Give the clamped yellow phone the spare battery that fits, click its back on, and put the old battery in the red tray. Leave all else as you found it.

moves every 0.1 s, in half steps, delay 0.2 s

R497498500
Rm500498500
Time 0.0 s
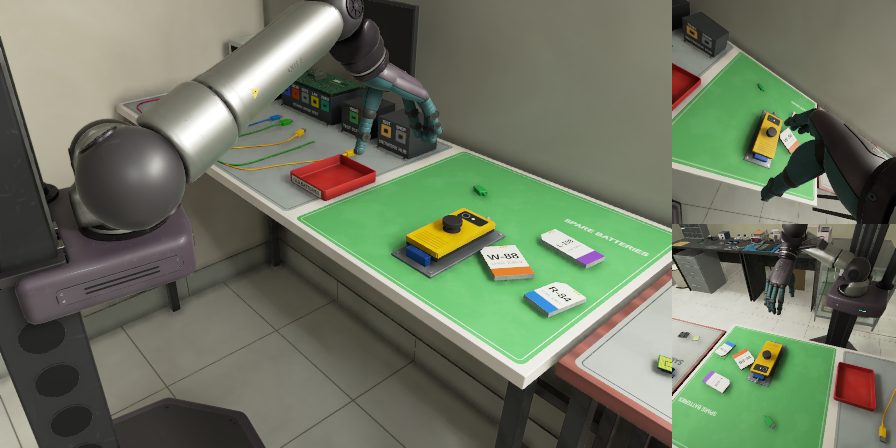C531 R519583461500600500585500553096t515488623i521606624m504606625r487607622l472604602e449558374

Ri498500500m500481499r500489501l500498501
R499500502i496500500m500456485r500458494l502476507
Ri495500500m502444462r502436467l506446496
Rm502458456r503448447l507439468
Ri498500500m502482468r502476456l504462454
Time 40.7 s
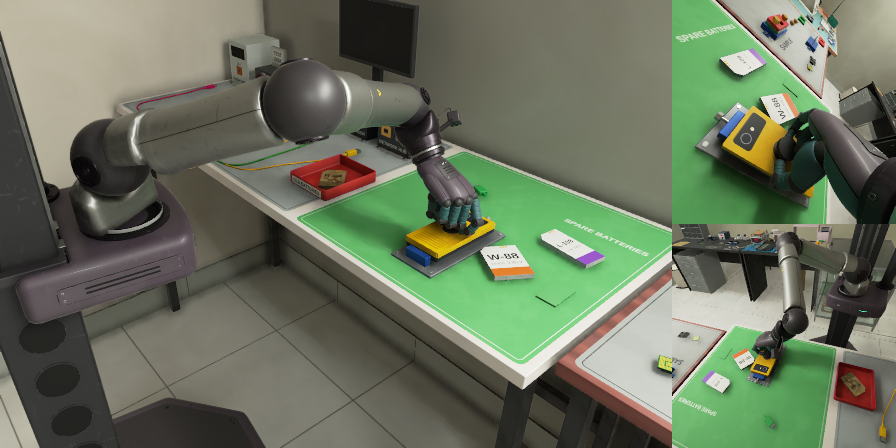C531 R549631471499600498566499425023t517520608i517571608m507545565r490543558l478541552e487553418

R497436500t500496508i499509515m500500505l500499503e488476499
R500420500t500491515i499510517r500500502l500500502e483464500
R500412500t501491514i500507512r500500502l501500502e482462501
R497418500t500495507r500500502e482466501
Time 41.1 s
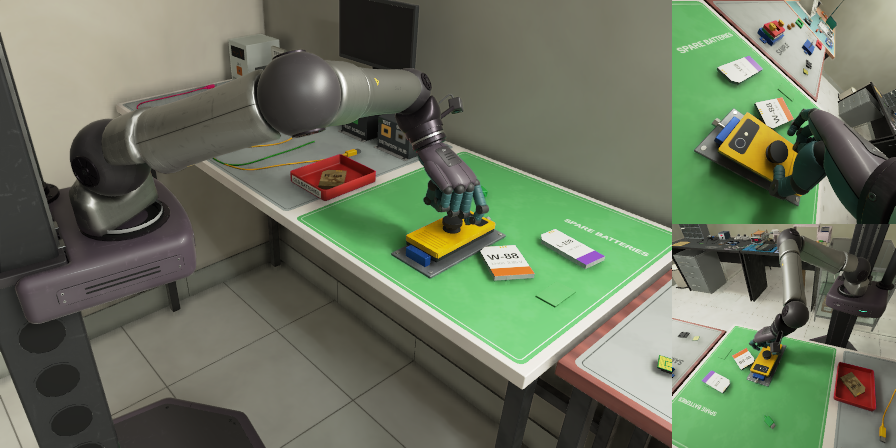C531 R549624471499600498566499425034t515514609i515582612m507544572r490541562l478539556e486550417

R497438500r500500502l500500502
R497460500t499499501r500500502
R498478499
R498486499t500499500r500499501
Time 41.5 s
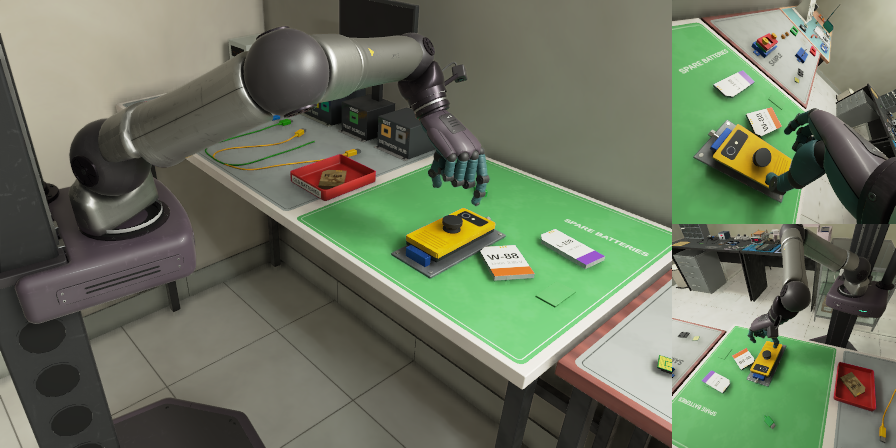C531 R549610471499600498566499425046t516505623i515589624m507544574r490541564l479539558e483544417

hold
hold
hold
hold
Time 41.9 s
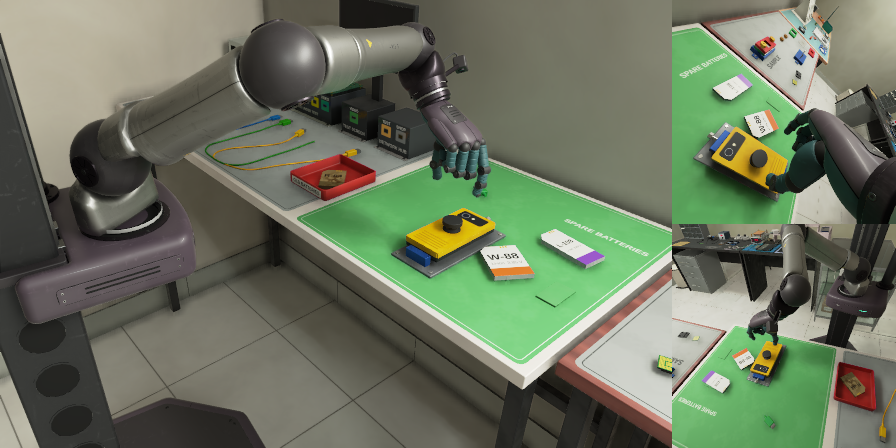C531 R549607471499600498566499425047t515504623i515589624m507544574r490540566l478539559e482543417

hold
hold
hold
hold
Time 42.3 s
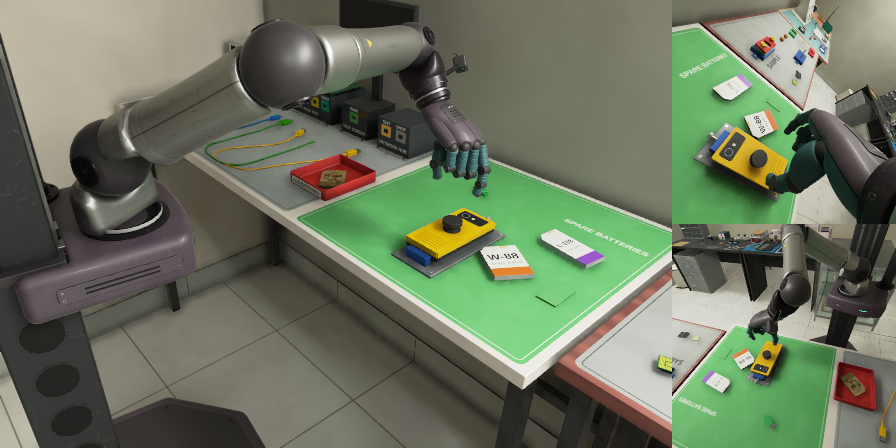C531 R549607471499600498566499425047t515504623i515589624m507544574r490540566l478539559e482543417

hold
hold
hold
hold
